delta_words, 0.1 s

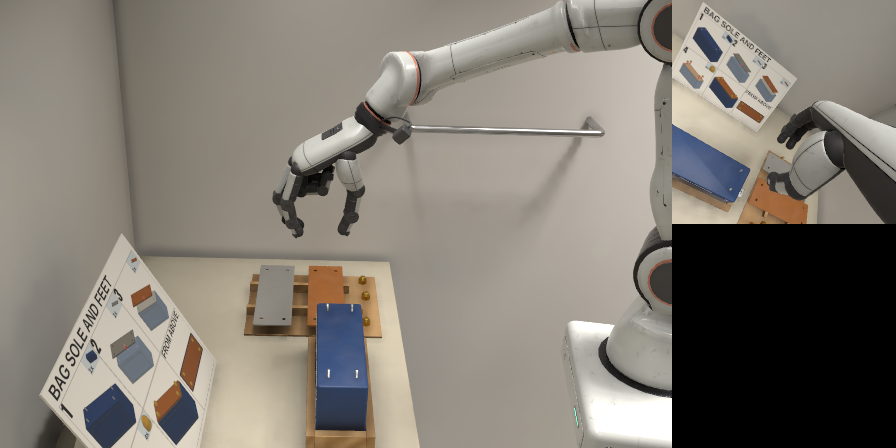R -4 596 1193, 0 100 1, -100 0 -1, 58, tips 21 27 177, 33 106 178, 9 106 178, -14 57 94, -30 55 85. Base. Camera 862, 2 45 89, 100 -4 0

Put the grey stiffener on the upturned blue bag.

R left 5 down 4 away 10 open 1t500500500i500499500m500499500r500500499l500500499
